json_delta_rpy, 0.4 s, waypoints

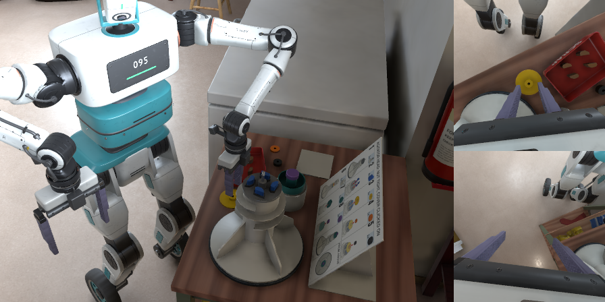R 357 -362 978, 0 0 -100, 0 100 0, 128. L 374 153 787, 0 0 -100, -27 96 0, 46. Base. Camera 1111 -635 1881, -53 54 -66, 70 71 2

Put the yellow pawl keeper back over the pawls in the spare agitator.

{"right": {"position": {"x": 0.1, "y": 0.0, "z": 0.1}}, "left": {"position": {"x": 0.4, "y": -2.2, "z": -39.5}, "rotation": {"roll": -0.1, "pitch": 0.1, "yaw": 0.0}}}
